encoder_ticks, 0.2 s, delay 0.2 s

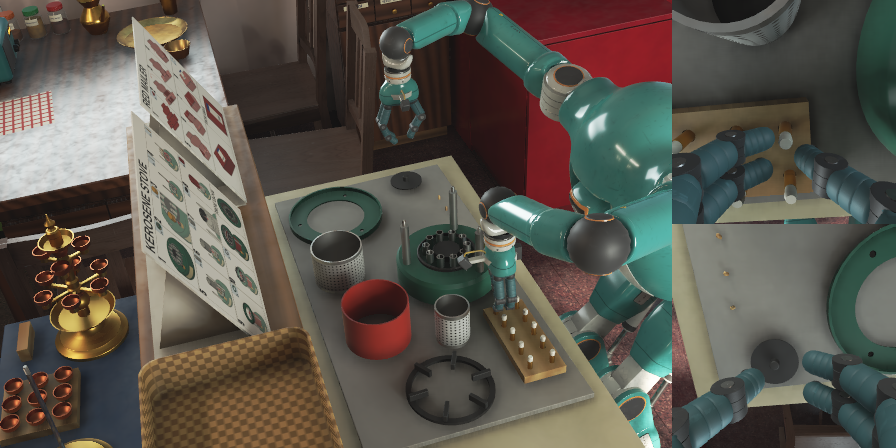R joints 115 104 -69 112 109 -98 41, 437 -377 200, 0 -1 -100, 100 -7 1, 25, tips 0 -22 146, 12 20 147, -12 20 147. L joints 133 62 -100 126 -80 69 -11, 397 104 67, -2 0 -100, -15 -99 0, 13, tips 0 16 145, 12 -14 147, -12 -15 146. Torso joints 356. Base. Camera 929 1283 1245, -15 -79 -60, -96 26 -11
3352,3229,1265,3325,3287,936,2518,25,0,-22,146,12,20,147,-12,20,147,3558,2755,908,3483,1140,2834,1923,13,0,16,145,12,-14,147,-12,-15,146,356,0,0,2048

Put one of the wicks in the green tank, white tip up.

3352,3229,1265,3325,3287,936,2518,25,0,-22,146,12,20,147,-12,20,147,3549,2751,904,3485,1126,2827,1929,11,0,14,145,12,-12,147,-12,-13,146,356,0,0,2048
